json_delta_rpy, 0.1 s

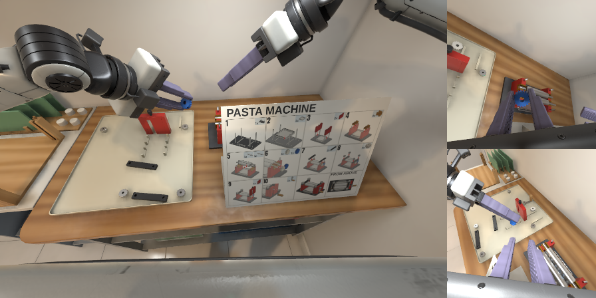R 500 -18 290, 23 64 -73, 84 -51 -18, 27. L 521 107 223, 61 -42 -67, 26 -70 67, 29. Base. Camera 144 -1 491, 61 -1 -80, -2 -100 0

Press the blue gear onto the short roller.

{"right": {"position": {"x": 12.8, "y": 7.4, "z": -1.3}, "rotation": {"roll": 2.6, "pitch": -1.0, "yaw": -0.4}}, "left": {"position": {"x": 8.8, "y": 0.0, "z": 2.7}, "rotation": {"roll": -3.8, "pitch": 0.0, "yaw": 2.2}, "grip": 0.00}}
